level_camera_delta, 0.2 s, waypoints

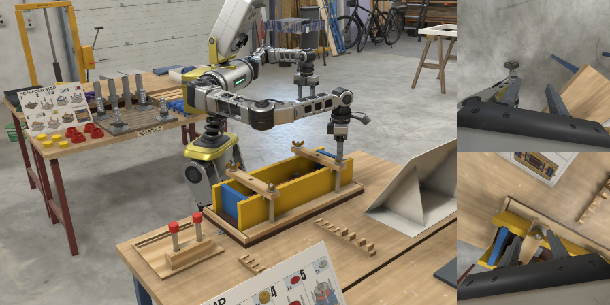R 372 612 1402, 2 100 -1, -24 0 -97, 52. L 347 574 1983, 0 100 0, 81 0 -58, 50. Base. Camera 1604, -2 39 92, 100 5 0

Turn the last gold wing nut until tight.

R475501520499494501501 L499500500500501500500 B500500500
